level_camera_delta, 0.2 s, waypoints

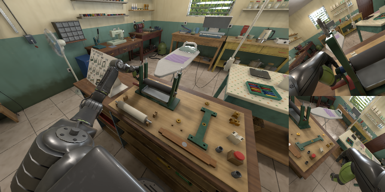R 456 177 -7, 0 100 0, 36 0 93, 25, tips 15 19 124, 15 75 125, 6 43 74, -10 40 66, -21 39 60. L -40 405 664, 31 94 13, -53 28 -80, 8, tips 16 -29 124, 16 -62 125, 7 -44 65, -10 -40 58, -21 -40 53. Base. Head 36 42. Camera 527, 0 67 74, 100 0 0

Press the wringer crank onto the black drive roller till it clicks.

R500500502500500500501t500500500i499500500m500500500r500500500l501500499 L498500502498499503492t502472489i504526488m500499498r499499499l500499498 B500500500
